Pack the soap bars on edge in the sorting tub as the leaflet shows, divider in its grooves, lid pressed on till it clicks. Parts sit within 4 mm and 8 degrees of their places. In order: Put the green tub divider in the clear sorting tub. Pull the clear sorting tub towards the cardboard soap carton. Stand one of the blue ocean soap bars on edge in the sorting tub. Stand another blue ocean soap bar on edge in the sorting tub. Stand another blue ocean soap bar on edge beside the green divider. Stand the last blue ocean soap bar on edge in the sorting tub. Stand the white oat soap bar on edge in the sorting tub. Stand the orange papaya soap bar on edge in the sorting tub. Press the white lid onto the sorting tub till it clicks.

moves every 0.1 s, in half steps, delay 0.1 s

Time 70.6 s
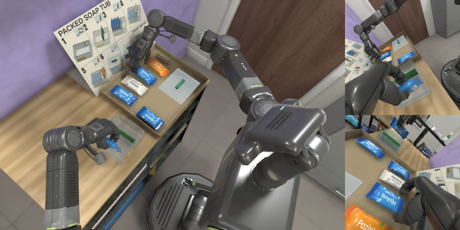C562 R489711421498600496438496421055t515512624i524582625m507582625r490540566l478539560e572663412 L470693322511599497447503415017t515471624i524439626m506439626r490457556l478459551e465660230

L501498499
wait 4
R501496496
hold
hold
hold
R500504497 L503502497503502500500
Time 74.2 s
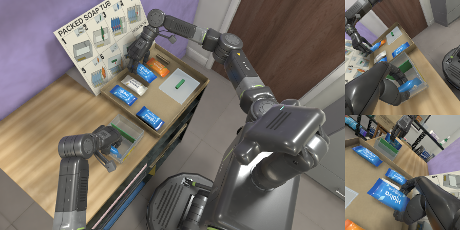C562 R487704414495600493438492422047t515516624i524578626m507578625r490542556l478541551e574662413 L470706321498600498446497416021t515473625i524438626m507437627r490457556l478459551e466665227

R491478428486500509500 L501464499504500498500t500505500i500493500m500492500r500502503l500500502
R491478428485500510500 L503454500510500493500t500503500m500494499r500501503l500501503e498484493
R491480428486500512500 L504454501517502488500r500502507l501502506e501496487
R491480428486498512500 L504458504525502482500l500501503e502512483
R491480428488500510500 L506468505530502479500r500500504
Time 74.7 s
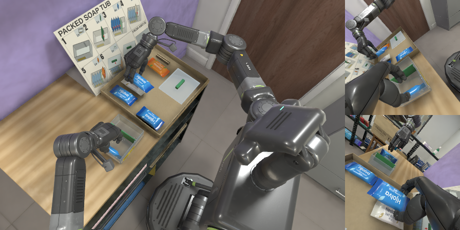C562 R485700397487598482440478423047t515516624i524578626m507578625r490542556l478541551e578663414 L471698322501600503446504416032t515477625i524430626m507430626r490458560l478460554e466663226

R491480428486500509500 L507474507532502478500r500500502l500500502
R491478428486500509500 L509474508532502478500r500500502
R492478430485498510500 L509476508533502476500
R492480430488498510500e501506499 L507476507533502476500l500500502
R491478428488500510500e499504499 L506478508533504476500r500501501
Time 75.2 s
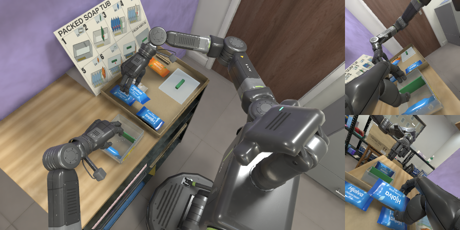C562 R482695380479594472443465426047t515516624i524578626m507577625r490542556l478541551e580666413 L473691325519594528448534422032t515477625i524430626m507430626r490459565l478460557e468671222

R492480427488500510500e497506497 L506476508533504476500l501500501
R491480428486500512500e493512496 L507478510533504476500l501500501
R491480428486498512500 L509476508533502476500
R492480430488498510500 L509478508532502478500
R492482432486498509500 L509478508532502478500
